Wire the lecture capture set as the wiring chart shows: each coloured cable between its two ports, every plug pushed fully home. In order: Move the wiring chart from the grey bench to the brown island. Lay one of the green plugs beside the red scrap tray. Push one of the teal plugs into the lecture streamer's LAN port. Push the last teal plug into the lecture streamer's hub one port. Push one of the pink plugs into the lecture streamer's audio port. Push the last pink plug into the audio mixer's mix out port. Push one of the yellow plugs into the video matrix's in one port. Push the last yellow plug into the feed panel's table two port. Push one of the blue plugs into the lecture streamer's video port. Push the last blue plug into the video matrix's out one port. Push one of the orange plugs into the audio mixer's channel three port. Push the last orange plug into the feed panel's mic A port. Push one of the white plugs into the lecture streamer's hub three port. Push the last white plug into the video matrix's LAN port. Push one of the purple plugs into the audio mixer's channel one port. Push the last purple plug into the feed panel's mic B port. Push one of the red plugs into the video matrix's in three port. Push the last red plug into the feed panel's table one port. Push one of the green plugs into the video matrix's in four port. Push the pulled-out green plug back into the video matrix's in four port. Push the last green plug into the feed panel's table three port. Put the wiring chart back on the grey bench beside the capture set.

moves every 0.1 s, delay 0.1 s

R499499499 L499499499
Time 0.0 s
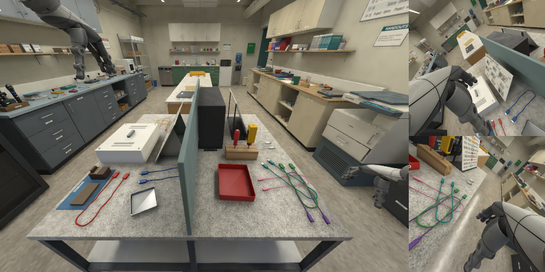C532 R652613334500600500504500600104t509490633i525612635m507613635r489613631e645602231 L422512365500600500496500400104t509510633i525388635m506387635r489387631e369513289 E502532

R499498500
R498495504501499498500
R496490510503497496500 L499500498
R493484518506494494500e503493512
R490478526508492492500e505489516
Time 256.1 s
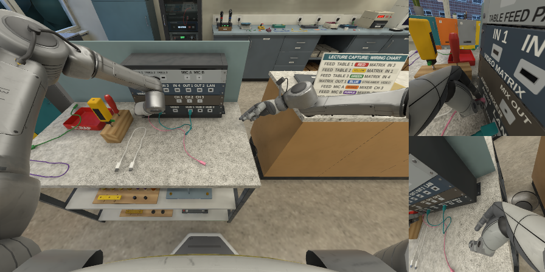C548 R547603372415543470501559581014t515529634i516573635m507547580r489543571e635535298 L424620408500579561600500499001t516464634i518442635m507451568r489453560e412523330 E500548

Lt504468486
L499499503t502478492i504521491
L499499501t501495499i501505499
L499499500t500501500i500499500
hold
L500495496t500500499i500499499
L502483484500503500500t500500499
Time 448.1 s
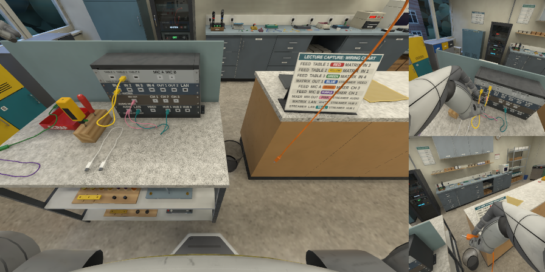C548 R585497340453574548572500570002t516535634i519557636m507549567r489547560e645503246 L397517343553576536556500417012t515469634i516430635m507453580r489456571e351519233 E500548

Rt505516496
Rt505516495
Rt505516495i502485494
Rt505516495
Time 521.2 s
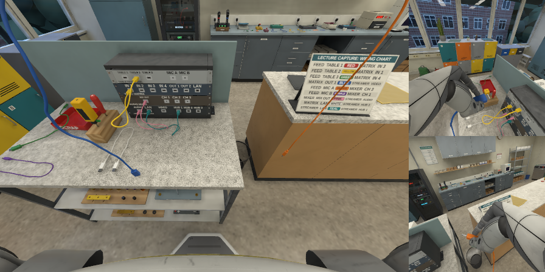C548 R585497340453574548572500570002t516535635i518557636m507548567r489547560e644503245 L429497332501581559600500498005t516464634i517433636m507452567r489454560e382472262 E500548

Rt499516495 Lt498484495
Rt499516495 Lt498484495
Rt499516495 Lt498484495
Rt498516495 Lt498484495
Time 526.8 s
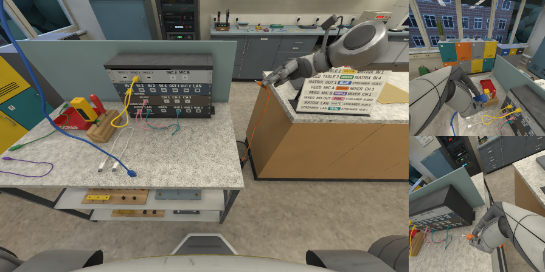C548 R556563369416554491515539591001t516536634i518557635m507548567r489547560e642515277 L429496332501581559600500498005t516464634i517433636m507452567r489454560e382472262 E500548

R489564501490495504500t500530488i505472485 Lt496484495
R487557500491496503500t501532486i506469483e492528527 Lt496484495
R487549500492497502500t500530488i505471485 Lt496484495i501515495
R488538500494498501500t501532486i506469483 Lt496484495
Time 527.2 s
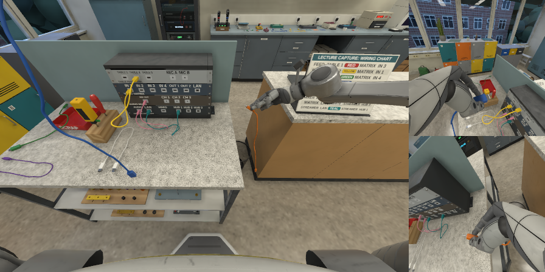C549 R552591369415546476505553584001t516536634i518557635m507548567r489547560e639531290 L429497332501581559600500498005t516464634i518433636m507452567r489454560e382472262 E500548

R490531499495498501500t501533486 Lt496484494
R494519499t501532486 Lt496484494
R497507498499500500500t499524491i504477489 Lt496484494i503515495
R499500498t498519494i503481492 Lt496484495
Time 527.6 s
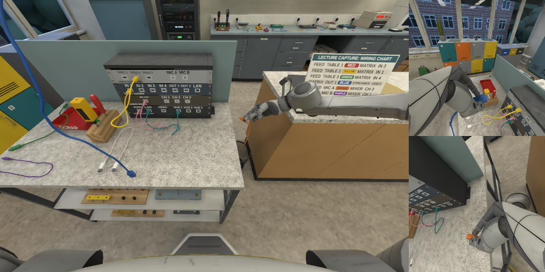C549 R549602369415543471502559581001t516536634i518557635m507548567r489547560e637537294 L429497332501581559600500498005t516464634i517433636m507452567r489454560e382472261 E500548

Rt498515495i503485494 Lt496484495
Rt498515495i500485494 Lt496484495
Rt498516495 Lt496484495
R499499500t499516495 Lt496484495
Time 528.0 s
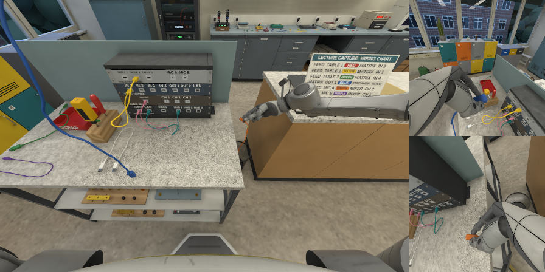C548 R549603369415543471502559581001t516535634i521557636m507548567r489547560e637537295 L429496332501581559600500498005t516464634i518433636m507452567r489454560e382472262 E500548

R499499501t499516495 Lt496484495
R499498501t499516495 Lt496484494
Rt499516495 Lt497484494
Rt499516495 Lt497484495
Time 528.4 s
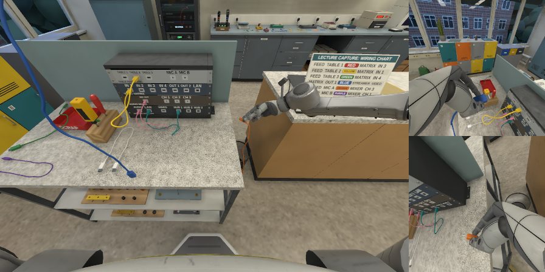C548 R548603370415543471502559581002t516535634i518558636m507548567r489547560e637537295 L429497332501581559600500498005t516464634i518433636m507452567r489454560e382472262 E500548

Rt499516495 Lt497484495
Rt498516495 Lt497484495
Rt498516495 Lt497484495
Rt498516495 Lt497484495
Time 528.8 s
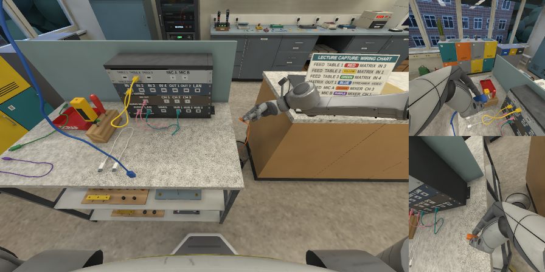C548 R548603370415543471502559581002t516535634i518558636m507548567r489547560e637537295 L429497332501581559600500498005t516464634i518433636m507452567r489454560e382472262 E500548

Rt498516495i503484493 Lt497484495
Rt498516495 Lt497484495
Rt498516495 Lt497484495
Rt499516495 Lt497484495
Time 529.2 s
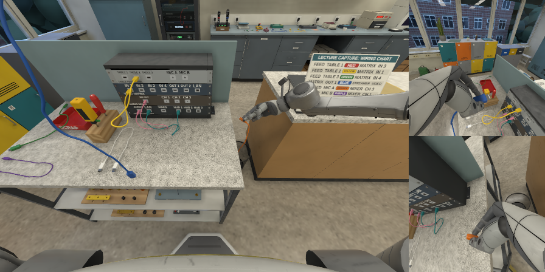C548 R548603370415543471502559581002t516535634i518557635m507548567r489547560e637537295 L429497332501581559600500498005t516464634i518433636m507452567r489454560e382472262 E500548

Rt499516495 Lt497484495
Rt499516495 L502499499t497484495
Rt499516495 L511499502500499500500t497484495
Rt498516495 L522498505500498500500t497484494
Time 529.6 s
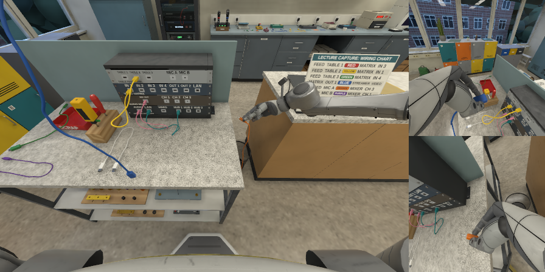C548 R548603370415543471502559581002t516535634i518557635m507548567r489547560e637537295 L430496332501581559600500498005t516464634i518433636m507452567r489454560e382472262 E500548

Rt498516495 L530497507499496500500t497484494
Rt498516495 L533497508499495500500t497481494i502517495e536479517
Rt498516495 L533497509499494500500t498478493i503520493e540479515
Rt498516495 L535497509499494500500t498475491i503524491e544481515
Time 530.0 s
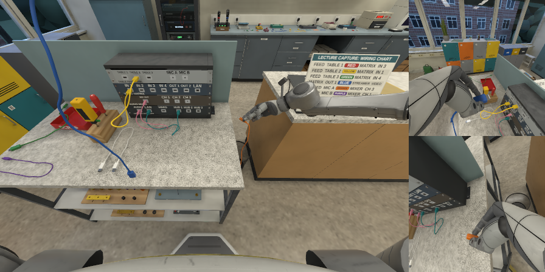C549 R548603370415543471502559581002t516535634i518557635m507548567r489547560e637537295 L442496335497582558600500505005t516463634i518433636m507452567r489454560e398463269 E500548

Rt498516495i503485494 L543496511499493499500t499473489i504528488e552482519
Rt498516495 L551496513499493499500t499470487i504531486e561483520
Rt498516495 L555496515498492500500t500468486i506532485e569485518
Rt498516495 L553496515498491500500t500468486e570490514
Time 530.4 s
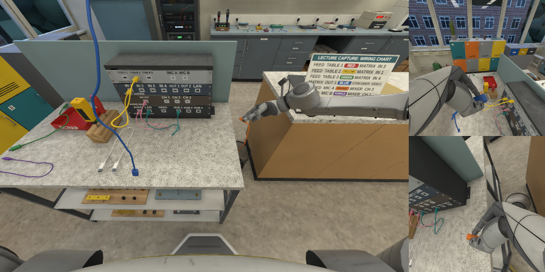C548 R548603370415543471502559581002t516535634i519557635m507548567r489547560e637537295 L461495341491583555599500515004t516463634i517433636m507452567r489454560e422456275 E500548

Rt498516495 L544496512499492499500t500468486e561494509
Rt498516495 L535497509500494499500t500468485e550498506
Rt499516495 L528497507500495499500t500468485e546500504
Rt499516495 L526503507500495499500t500468486e543503505
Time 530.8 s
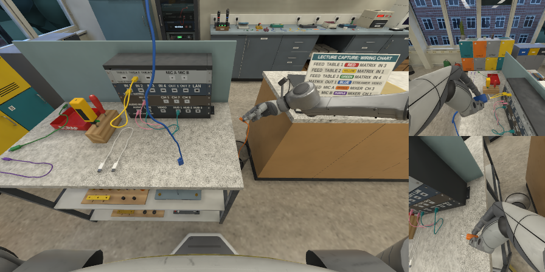C549 R548603370414543471502559581002t516535634i519557636m507548567r489547560e636537295 L477494345486584552597501526004t516463634i518434636m507452567r489454560e440454277 E500548

Rt499516495 L525520507500496499500t500469486e533507512
Rt499516495 L519538507t500468486e520510518
Rt499516495 L504553509499501500500t500468486e505511521
Rt499516495 L487557511499502499500t500468486
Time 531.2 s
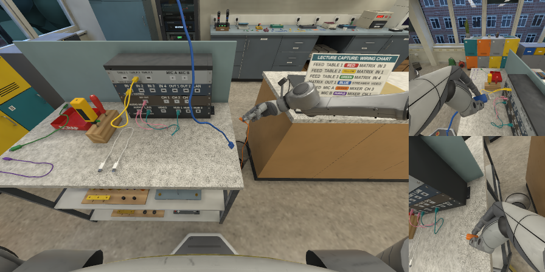C548 R548603370414543471502559581002t516535634i519557636m507548567r489547560e636537295 L488504349483585551595500531004t516463634i518434636m507452567r489454560e453457283 E500548

Rt499516495 L470551516500503499500t500468486
Rt499516495 L458543520500503499500t500468486
Rt500516495 L452536525500503499500t500468486
Rt500516495 L452532529500503500500t500468486e471512518
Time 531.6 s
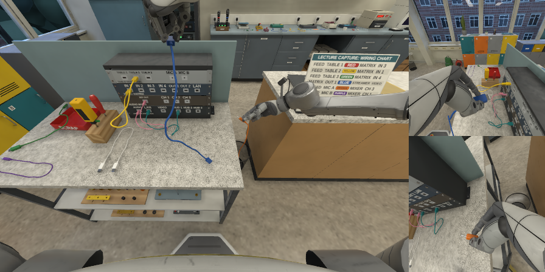C549 R548603370415543471502559581002t516535634i519557636m507548567r489547560e636536295 L479523356485585551596500528004t516463634i518434636m507452567r489454560e446460289 E500548

Rt500516495 L455532534500503500500t500468486e477515521
Rt500516495 L461535537500503500500t500468486
Rt500516495 L466542535500503500500t500468486e477529533
Rt500516495 L471549529500503500500t500468486e479532534
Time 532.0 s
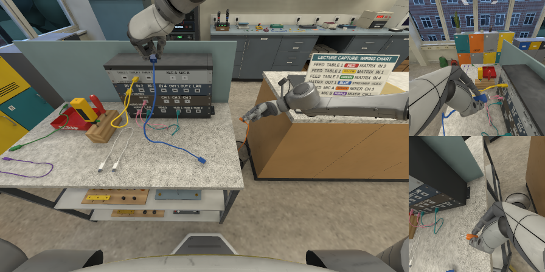C548 R548603370415543471502559581002t516535634i519557636m507548567r489547560e637537295 L461538370487585551597500524004t516463634i518434636m507452567r489454560e435466297 E500548

Rt500516495 L476556521500504500500t500468486e480535533
Rt500516495 L482560514501506500500t500468486e483535531
Rt500516495 L486562508501507500500t500468486
Rt501516495 L488563506501507500500t501468486
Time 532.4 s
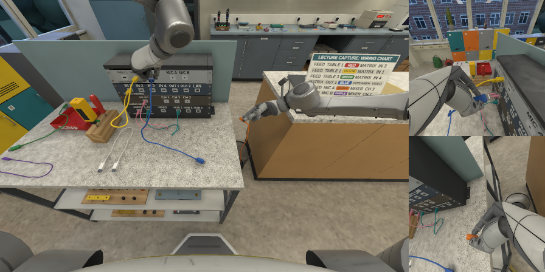C549 R548603370415543471502559581002t516535634i519557636m507548567r489547560e637536294 L452561380490585552598500518004t516463634i518434636m507452567r489454560e426479310 E500548

Rt501516495 L490565506500507500500t501468486
Rt501516495 L490565506500507500500t501468486
Rt501516495 L489564508500507500500t501468486e492545526
Rt501516495 L490562510501507499500t501468486
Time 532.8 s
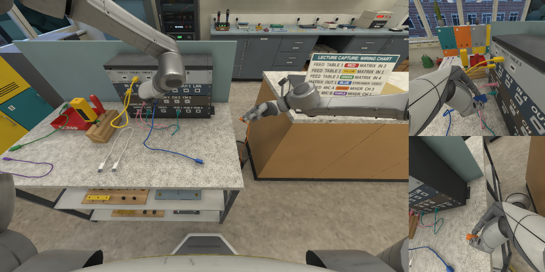C549 R548603370415543471502559581002t516535634i519557636m507548567r489547560e637537295 L448588384495585552600501509004t516463634i518434636m507452567r489454560e425492320 E500548

Rt501516495 L489557515501506499500t501468486
Rt501516495 L490547518501505500500t501468486
Rt501516495 L492534520500504500500t501468486
Rt501516495 L494523520500503500500t501468486
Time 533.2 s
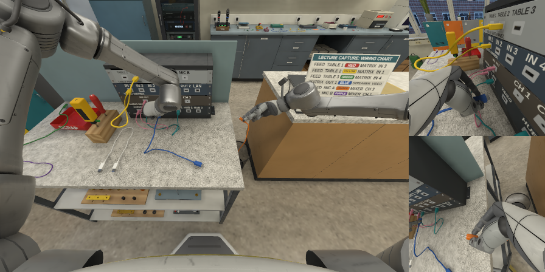C549 R548603369415543471502559581002t516535634i519557636m507548567r489547560e637536294 L444612390500585553600500500004t516463634i518434636m507452567r489454560e423509328 E500548

Rt502516495 L495514518t501468486
Rt502516495 L496509514t501468486
L498503507t501468486
Lt501469486i504530486
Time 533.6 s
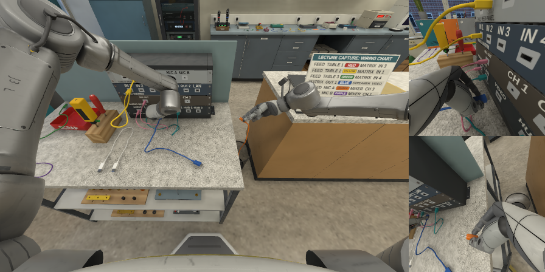C549 R548603369415543471502559581002t516535634i519557636m507548567r489547560e637536294 L442620397501585552600500498004t516463634i518434636m507452567r489454560e424517331 E500548

L499498499t500477491i503523491r500499499
Lt498485495i501514495m500499500
Lt498485495
Lt499485495
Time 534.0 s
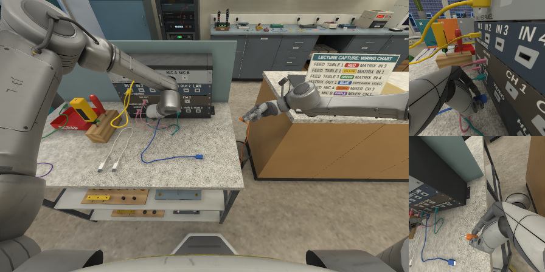C549 R548603370415543471502559581002t516535634i519557636m507548567r489547560e637536294 L442620398501585553600500498005t516463634i518433636m507451567r489453560e424517331 E500548

Lt499484494
L499499499t499484495
Lt499484495
Lt499484495
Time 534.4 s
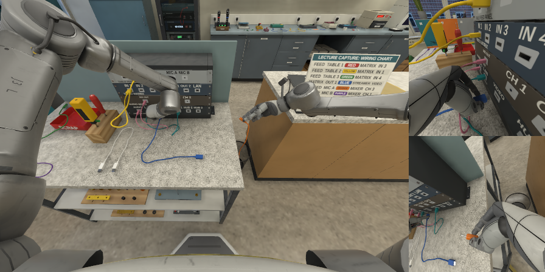C549 R548603369415543471502559581002t516535634i519557636m507548567r489547560e637536294 L442620398501585553600500498006t516464634i517433636m507451567r489453560e424517331 E500548

Lt499484495
Lt499484495
Lt499484495
Lt499484495
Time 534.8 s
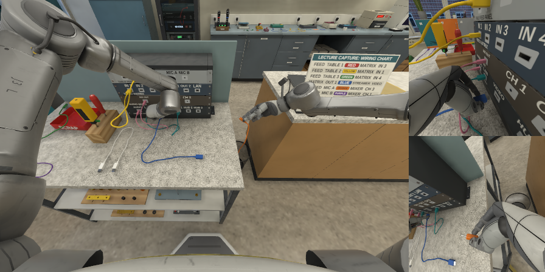C549 R548603369415543471502559581002t516535634i519557636m507548567r489547560e637536294 L442620398501585553600500498006t516464634i517433636m507451567r489453560e424517331 E500548

Lt499484495
Lt499484495
Lt499484495
Lt499484495
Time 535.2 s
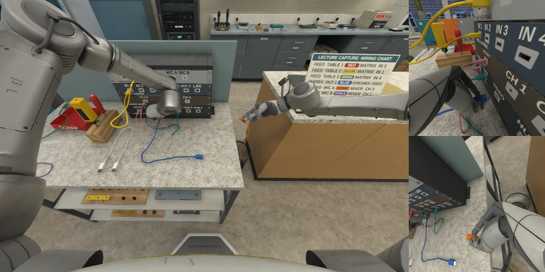C549 R548603369415543471502559581002t516535634i519557636m507548567r489547560e637536294 L442620398501585553600500498006t516464634i517433636m507451567r489453560e424517331 E500548

Lt499484495
Lt499484494
Lt499484494
Rt504516495 Lt499484495
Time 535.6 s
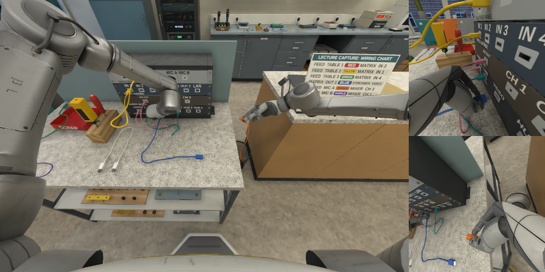C549 R548603370415543471502559581002t516535634i519557636m507548567r489547560e637536294 L442620398501585553600500498006t516464634i517433636m507451567r489453560e424517331 E500548

Rt504516495 Lt499484495
Rt505516495i501485494 Lt499484495
Rt505516495 Lt499484495
Rt505516495 Lt499484495
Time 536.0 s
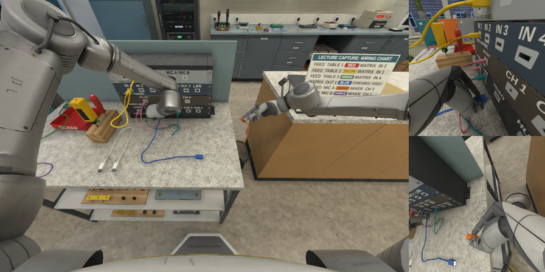C549 R548603369415543471502559581002t516535634i519558636m507548567r489547560e637536294 L442620398501585553600500498006t516464634i517433636m507451567r489453560e424517331 E500548

Rt505516495 Lt499484495
Rt505516495 Lt499484495
Rt505516495 Lt499484495
Rt505516495 Lt499484495
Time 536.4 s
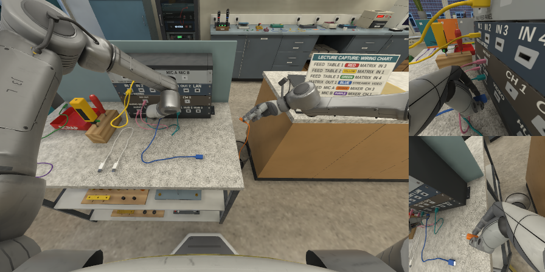C549 R548603369415543471502559581002t516535634i518558636m507548567r489547560e637536294 L442620398501585553600500498006t516464634i517433636m507451567r489453560e424517331 E500548

Rt505516495 Lt499484495
Rt505516495 Lt499484495
Rt505516495 Lt499484495
Rt505516495 Lt499484495
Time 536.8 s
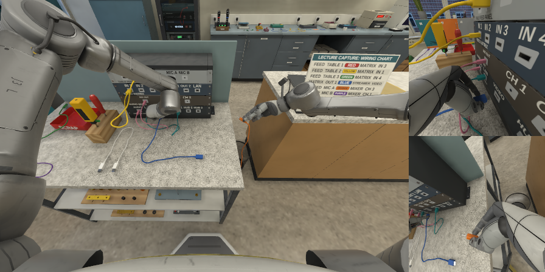C549 R548603369415543471502559581002t516535634i518558636m507548567r489547560e637536294 L442620398501585553600500498006t516464634i517433636m507451567r489453560e424517331 E500548

Rt505516495 Lt499484495
Rt505516495 Lt499484495
Rt505516495 Lt499484495
Rt505516495 Lt499484495
